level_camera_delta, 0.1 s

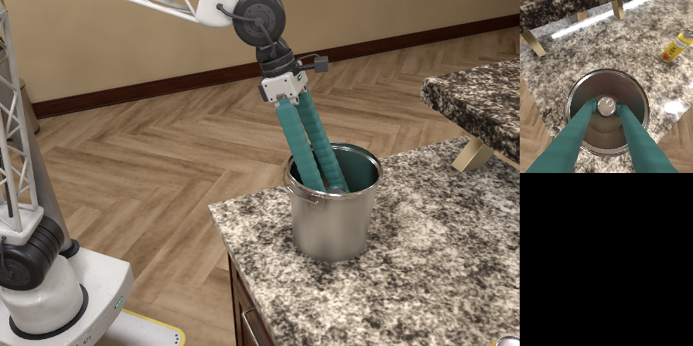R 138 635 779, 35 93 -13, -35 0 -94, 65. Camera 726, -2 58 82, 100 3 0

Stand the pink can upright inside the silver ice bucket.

R500500500500500500512
